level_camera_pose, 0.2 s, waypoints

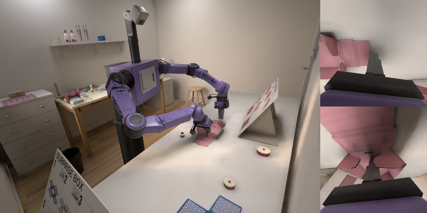R 249 532 852, 45 82 34, -74 14 65, 0. L 378 521 1001, 0 100 -3, 80 2 60, 0. Camera 552, -3 37 93, 100 9 0
R562633463545582534426514565000 L595630500500600497580502560000

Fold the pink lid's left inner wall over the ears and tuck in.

R562635463545583533426514565000 L595631501500600500567500575000
